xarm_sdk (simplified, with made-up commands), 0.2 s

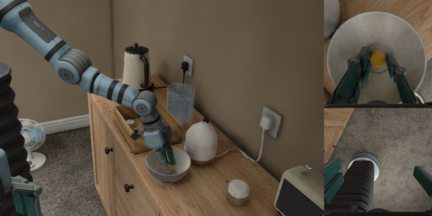R 553 -212 1126, 0 0 -100, 0 -100 0, 120. L 530 374 852, 32 11 -94, 26 -97 -2, 31. Camera 870 -343 1497, -40 78 -48, 88 48 5
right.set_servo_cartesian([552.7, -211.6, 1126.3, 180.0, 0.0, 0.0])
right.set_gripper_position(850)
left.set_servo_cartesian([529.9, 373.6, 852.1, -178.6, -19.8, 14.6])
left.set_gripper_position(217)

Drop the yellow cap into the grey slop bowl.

right.set_servo_cartesian([552.7, -211.9, 1126.2, 180.0, 0.0, 0.0])
left.set_servo_cartesian([529.4, 375.6, 851.6, -178.5, -19.9, 14.7])
left.set_gripper_position(191)
